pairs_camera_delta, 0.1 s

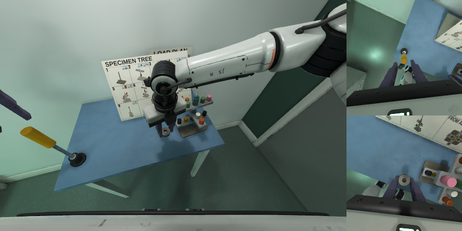R -32 65 476, -5 58 82, 87 -38 32, 39. L -409 13 289, 0 65 76, 69 -56 47, 46. Base. Head 0 50. Camera 1307, 0 -65 -76

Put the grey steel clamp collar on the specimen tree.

R: position x=+33 y=-33 z=-32 rotation rx=-0.4 ry=+0.5 rz=-0.1 grip=-10 | L: position x=+0 y=+7 z=+8 rotation rx=+0.0 ry=-7.9 rz=-9.3
